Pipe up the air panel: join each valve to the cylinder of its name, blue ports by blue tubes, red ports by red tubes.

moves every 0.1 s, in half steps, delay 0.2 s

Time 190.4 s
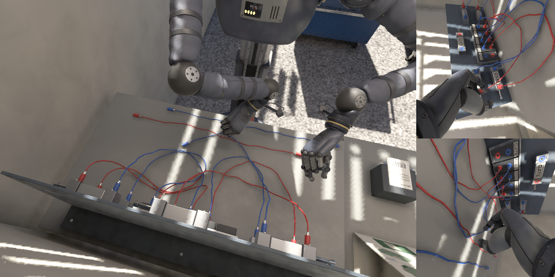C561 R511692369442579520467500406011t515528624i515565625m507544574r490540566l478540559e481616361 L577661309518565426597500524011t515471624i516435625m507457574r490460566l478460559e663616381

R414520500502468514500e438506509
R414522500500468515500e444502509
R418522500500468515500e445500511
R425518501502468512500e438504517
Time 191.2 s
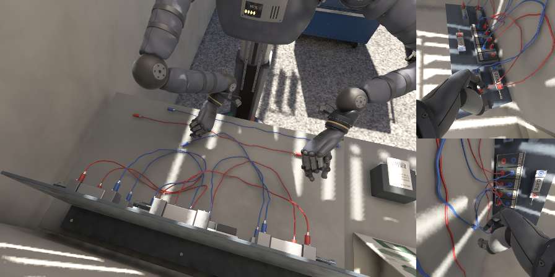C561 R478698368425565492510500401011t515528624i515565625m507544574r490540566l478540559e456617367 L576661309518565426597500524011t515471624i516435625m507457574r490460566l478460559e663616381

R492516500
R498504501500498500500
R500500500
hold
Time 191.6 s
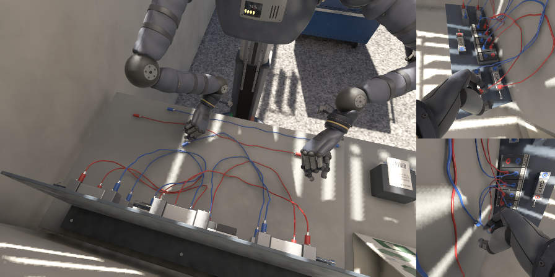C561 R475702368424564489514500401011t515528624i515565625m507544574r490540566l478540559e452620370 L576661309519565426597500524011t515471624i516435625m507457574r490460566l478460559e663616381

hold
Re494506506
Re470520526
Re449536550
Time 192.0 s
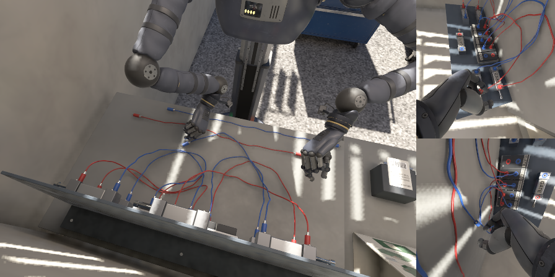C561 R475702367424564489515500401011t515528624i515565625m507544574r490540566l478540559e452620370 L576661309519565426597500524011t515471624i516435625m507457574r490460566l478460559e663616381

Re444544564
Re450544568
R500500500e457542570
Re465542574
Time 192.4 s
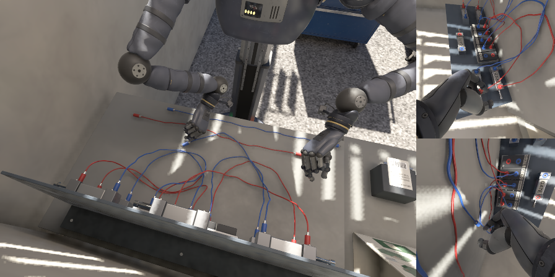C561 R475702368424564489514500401011t515528624i515565625m507544574r490540566l478540559e443626379 L576661309518565426597500524011t515471624i516435625m507457574r490460566l478460559e663616381

Re471542574
Re475540575
R498500501e482538577
Re489536579
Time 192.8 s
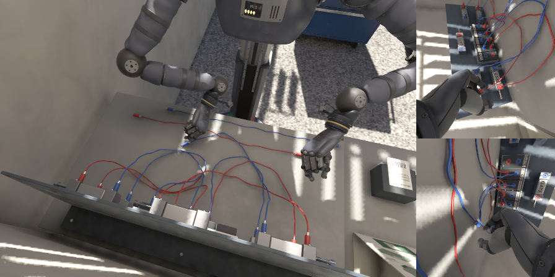C561 R475702367424564489514500401011t515528624i515565625m507544574r490540566l478540559e434638399 L576661309518565426597500524011t515471624i516435625m507457574r490460566l478460559e663616381

Re495536579
Re501534577
Re508532577
R500500500e511528570
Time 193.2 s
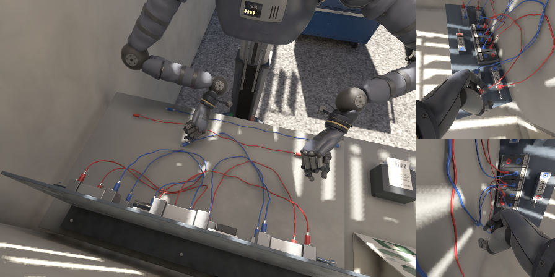C561 R475702367424564489514500401011t515528624i515565625m507544574r490540566l478540559e433646415 L576661309519565426597500524011t515471624i516435625m507457574r490460566l478460559e663616381

Re507516542
hold
R500500500
hold
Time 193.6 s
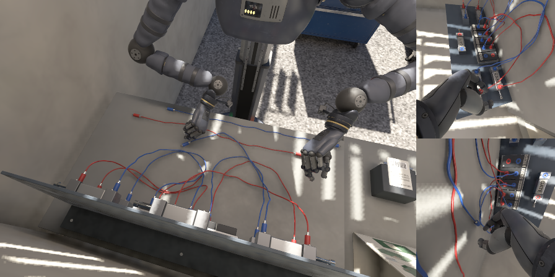C561 R475702368424564489515500401011t515528624i515565625m507544574r490540566l478540559e435649425 L576661309519565426597500524011t515471624i516435625m507457574r490460566l478460559e663616381

hold
R499476496500494500500
R500456494500486500500
R499466490500478500500
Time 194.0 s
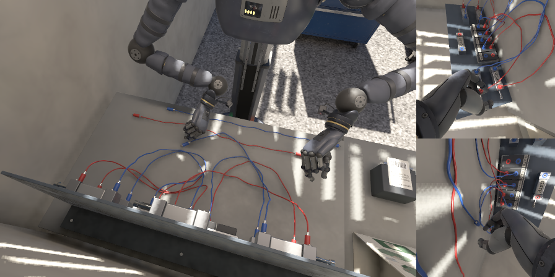C561 R475701367424564488515500401011t515528624i515565625m507544574r490540566l478540559e435649425 L576661309519565426597500524011t515471624i516435625m507457574r490460566l478460559e663616381

R500488487500470500500
R500498485500468500500
R500502485500468500500
R498508486499472498500
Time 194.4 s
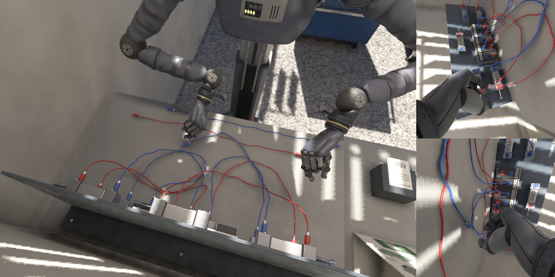C561 R475695364427564475533500406011t515528624i515565625m507544574r490540566l478540559e429644425 L576661309519565426597500524011t515471624i516435625m507457574r490460566l478460559e663616381

R498514488499476498500e476474497
R500526494500482500500
R501534496500490500500
R500524500
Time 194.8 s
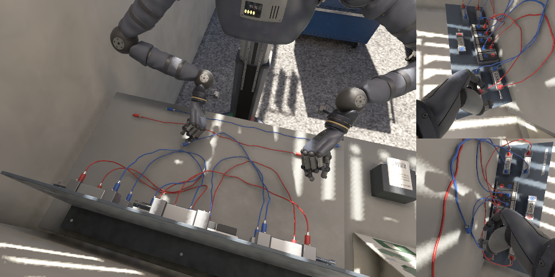C561 R475698361434564461551500414011t515528624i515565625m507544574r490540566l478540559e423638425 L576661309519565426597500524011t515471624i516435625m507457574r490460566l478460559e663616381

R500508500
hold
hold
hold
R502518499500498500500
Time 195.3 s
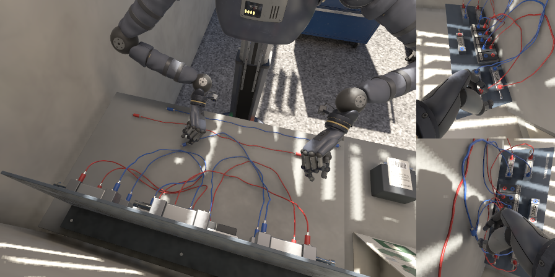C561 R475702361435564459553500415011t515528624i515565625m507544574r490540566l478540559e423638425 L576661309519565426597500524011t515471624i516435625m507457574r490460566l478460559e663616381

R502536499500496500500
R501540502
R500530500
R500516500
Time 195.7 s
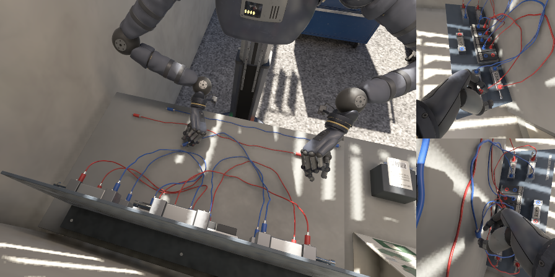C561 R475708361436564458555500416011t515528624i515565625m507544574r490540566l478540559e424640426 L576661309519565426597500524011t515471624i516435625m507457574r490460566l478460559e663616381

hold
hold
Rt501501500
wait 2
Rt501505500i501495500
hold
Rt501505500i501494500
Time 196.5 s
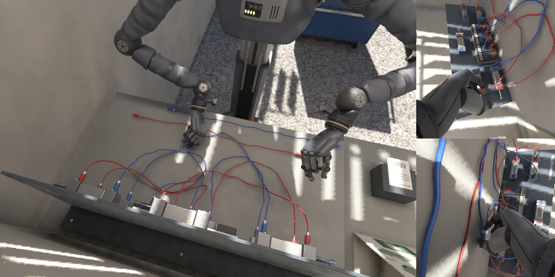C561 R475710361436564458555500416011t514529624i515565626m507544574r490540566l478540559e425641426 L576661309519565426597500524011t515471624i516435625m507457574r490460566l478460559e663616381

Rt501504500i501493500
Rt500504500i501493500
Rt500505500i501492499
Rt500504499i501492498m500500499
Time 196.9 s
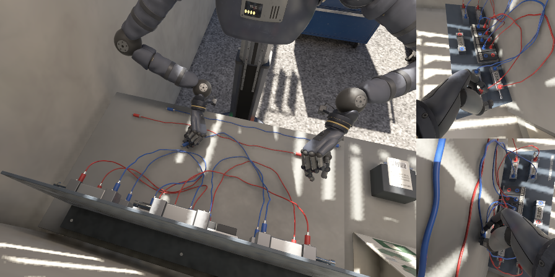C561 R476709361436564458555500416004t515534624i515561626m507544574r490540566l478540559e425641426 L576661309519565426597500524011t515471624i516435625m507457574r490460566l478460559e663616381

Rt501510496i502486495m500500497r500500498l501500498
Rt502517493i503481492r500500497
Rt502518493i503481492m500500497r500500497l501500497
Rt502518494i503481493m500500497r500500497
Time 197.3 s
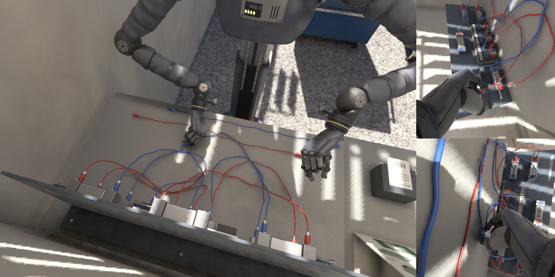C561 R476709360436564458555499416002t515534625i516559627m507544573r490540566l479540559e425641426 L576661309519565426597500524011t515471624i516435625m507457574r490460566l478460559e663616381

Rm500500497r500500497l500500498
Rm500500497r500500497l500500498
Rm500500497r500500497l500500498
hold
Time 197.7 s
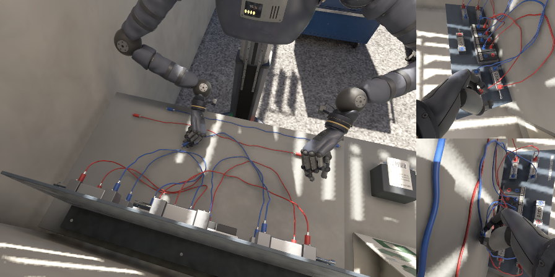C561 R476709361436564458555499416001t515535624i516558626m507544569r490540562l479540556e425641426 L576661309519565426597500524011t515471624i516435625m507457574r490460566l478460559e663616381

R498492501m500500497r500501497l500501498
R498470501503496501500
R500444492503490503500t502515495i503484494m500500497l500501498e474470491
R498426482504484505500t502510497i502489496r499501499e468458485
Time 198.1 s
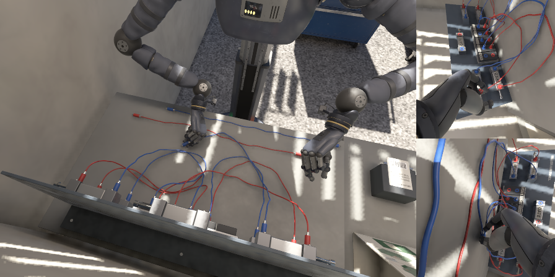C561 R475708361436564458555500416001t515535624i516558626m507544566r491540558l479540553e424640426 L576661309519565426597500524011t515471624i516435625m507457574r490460566l478460559e663616381

R498418467506480506500t502509498i502491497m500501498l500501499e465450482
R498416453506478506500r499502499e467448475
R497416442506476506500 L500500500
R495416439506476506500t501510497m500500501
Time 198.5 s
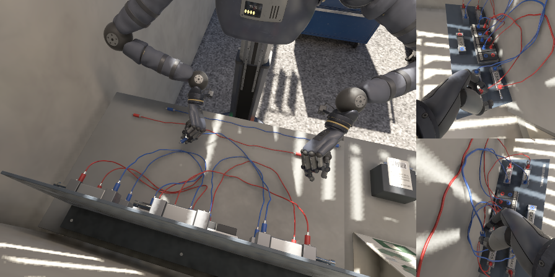C561 R475694357439564453563505423002t515534625i516558626m507544563r490541557l478541551e419632423 L576661309519565426597500524011t515471624i516435625m507457574r490460566l478460559e663616381

R497422436507474508500i501490497
R497432432509472508500t501512496i501488496
R496454426509470508500t502514495i502486495m500500499
R496480420509470508500t502515495i503484495e496454455
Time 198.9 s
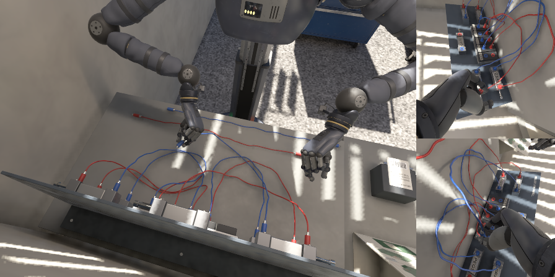C561 R475675341445563444578513438002t515535625i516559626m507545564r490542556l478542551e412618415 L576661309519565426597500524011t515471624i516435625m507457574r490460566l478460559e663616381

R495504418509468510500t502517494i503482493e503462451
R495522418509468510500t502518493i502481492e511470448
R495532418509468508500e518476444
R493536416509470508500i503482493e523472438
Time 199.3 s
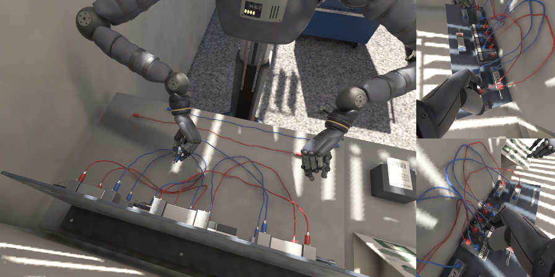C561 R474671326453563438587521456002t515535624i517558626m507545563r490542556l478542551e412611407 L576661309519565426597500524011t515471624i516435625m507457574r490460566l478460559e663616381

R489534419506478506500e528474437
R490532428503486503500
R490528440503492501500
R489522453
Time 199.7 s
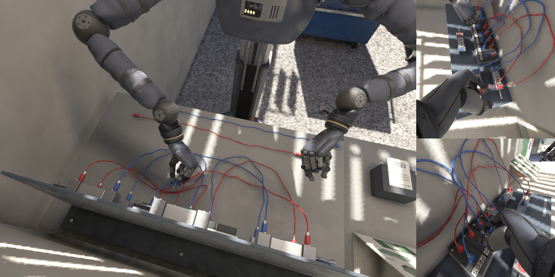C561 R473679306464564433593529477002t515535624i516558626m507545563r490542556l478542551e418605391 L576661309519565426597500524011t515471624i516435625m507457574r490460566l478460559e663616381

R491514471500498500500
R496506489t502513496i502487495
Rt502508498i502491498
Rt502509497
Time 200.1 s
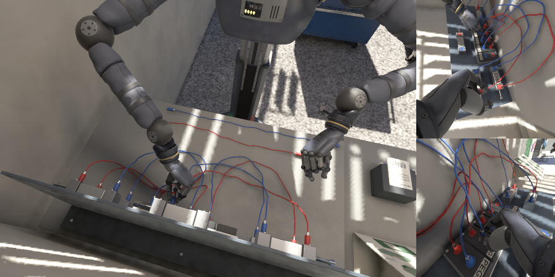C561 R471684297465565432593530480002t515535624i516558626m507545563r490542556l478542551e422604386 L576661309519565426597500524011t515471624i516435625m507457574r490460566l478460559e663616381

Ri501491497m500500501
hold
hold
hold
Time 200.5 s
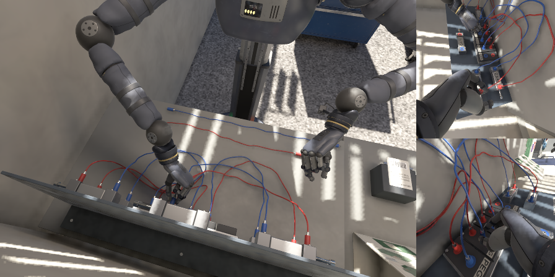C561 R471684297465565432594530480002t516535624i516559627m507545563r490542556l478542551e422604386 L576661309519565426597500524011t515471624i516435625m507457574r490460566l478460559e663616381

hold
hold
hold
R501502502
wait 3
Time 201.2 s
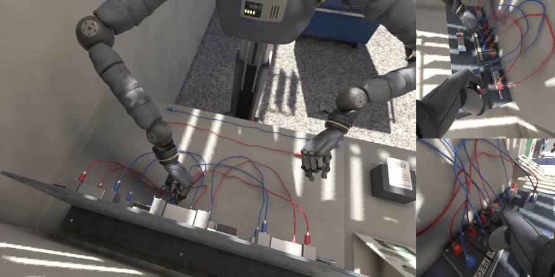C561 R471684297465565432594530480002t516535624i516559626m507545564r490542556l478542551e422604386 L576661309519565426597500524011t515471624i516435625m507457574r490460566l478460559e663616381

R499498496498492501500t500513496i502486495
R496496493498486501500t501515495i503484494
R494494489498488501500m500500499
R496496489
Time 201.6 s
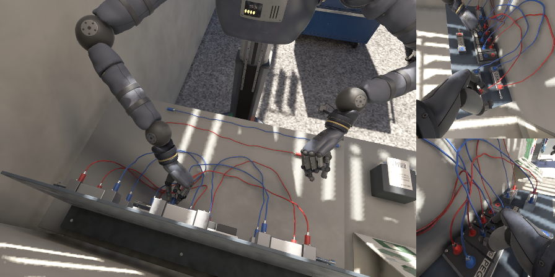C561 R471684296469564430594530485002t515535624i516558626m507545564r490542556l478542551e422602385 L576661309519565426597500524011t515471624i516435625m507457574r490460566l478460559e663616381

R496498489
R497500490
R498498492
R496498495498504501500t501517495i502483494
